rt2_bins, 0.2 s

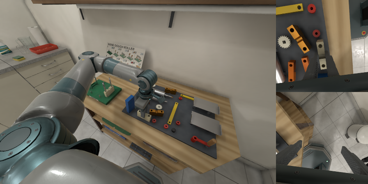R 405 -446 184, 0 0 -100, -69 -72 0, 128. L 416 159 53, 0 0 -100, -100 3 0, 20. Base. Head 29 44. Camera 126 39 545, 63 35 -70, 49 -87 0

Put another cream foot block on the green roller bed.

0 128 128 128 128 128 128 0 128 129 151 128 128 133 255 128 128 128 128 128
